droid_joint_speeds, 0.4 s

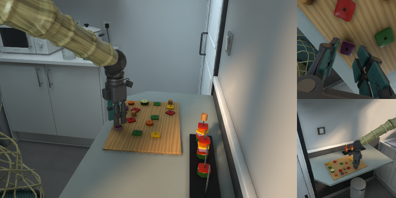R joints 128 42 37 111 -71 -58 31, 693 -258 58, -1 0 -100, 33 -94 0, 39. Torso joints 686. Camera 637 -1072 525, 20 88 -43, 98 -22 1

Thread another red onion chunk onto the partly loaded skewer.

[-0.02, -0.01, -0.01, -0.01, -0.01, 0.03, 0.00, 0.66, 0.000]
